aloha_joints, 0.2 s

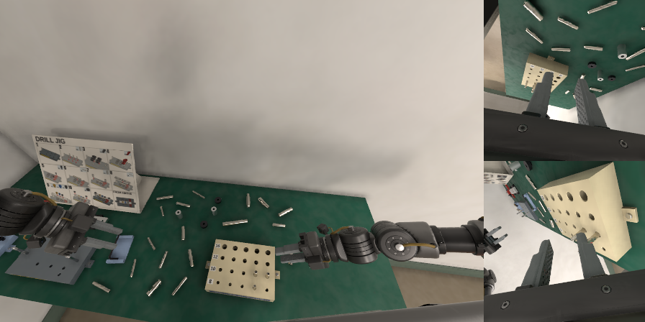R joints 47 63 -103 127 -7 -1 -37, 295 -142 117, 9 87 -49, -32 -44 -84, 32. L joints 87 80 -103 127 -53 15 -133, 350 329 209, 0 -58 -82, 100 0 0, 30. Torso joints 850. Base. Camera 130 -6 726, 68 -5 -73, -8 -100 0
[1.518, 1.403, -1.795, 2.220, -0.916, 0.260, -2.323, 0.27, 0.824, 1.099, -1.796, 2.221, -0.129, -0.011, -0.648, 0.29, 0.850, 0.000, 0.000, 0.000]

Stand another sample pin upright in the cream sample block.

[1.519, 1.403, -1.795, 2.220, -0.917, 0.260, -2.322, 0.27, 0.877, 1.119, -1.791, 2.180, -0.175, 0.018, -1.032, 0.29, 0.850, 0.000, 0.000, 0.000]
